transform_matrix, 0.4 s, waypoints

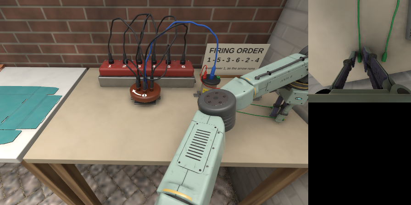R 704 -477 869, -2 -6 -100, 97 -25 0, 20. Base. Camera 240 5 1308, 76 4 -64, 6 -100 0
matrix: 0.246 0.969 -0.017 0.704 0.967 -0.247 -0.056 -0.477 -0.058 -0.003 -0.998 0.869; gripper: 0.020
base: 0.000 0.000 0.000

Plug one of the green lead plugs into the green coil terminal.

matrix: 0.246 0.969 -0.015 0.704 0.967 -0.247 -0.056 -0.477 -0.058 -0.001 -0.998 0.867; gripper: 0.000
